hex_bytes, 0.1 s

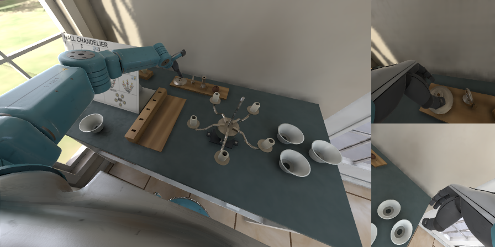R 527 198 197, 0 100 0, 35 0 94, 38, tips 15 20 124, 21 73 125, 4 73 125. L -37 427 653, 45 88 16, 33 0 -94, 33, tips 15 -14 124, 15 -80 126, 6 -43 75. Base. Head 20 56. Camera 505, 0 83 56, 100 0 0

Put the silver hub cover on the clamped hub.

8008008008008008009928008008008008008008008008007EC802822800800800A91800800800800800800800800800800800800800800
